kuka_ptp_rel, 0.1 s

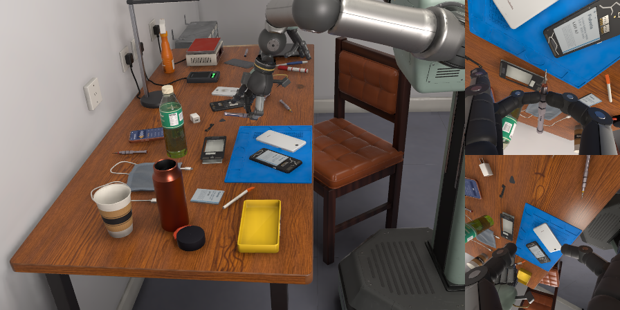R joints 137 61 -120 130 -66 15 -39, 468 -223 233, 25 24 -94, -89 -32 -32, 63, tips 0 -48 145, 23 102 129, 0 33 134, -23 102 129. L joints 110 16 -108 104 -71 -3 106, 563 29 140, 33 -3 -94, -30 94 -13, 5, tips 0 13 129, 23 -85 143, 0 -10 131, -23 -86 142. Torso joints 629. Base. Camera 506 1360 770, 8 -87 -49, -100 -4 -8

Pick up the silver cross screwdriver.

R: PTP_REL {A1 -1.44, A2 0.66, A3 1.03, A4 -0.32, A5 3.35, A6 1.29, A7 -4.52}
R: GRIP(46.6)
R: SET_thumb({thumb_x 0.0, thumb_y 2.6, thumb_z -3.4})
R: SET_middle({middle_x 0.0, middle_y -2.9, middle_z 0.1})
L: PTP_REL {A1 0.76, A2 1.33, A3 0.23, A4 2.59, A5 1.14, A6 -1.08, A7 -4.59}
L: GRIP(0.0)
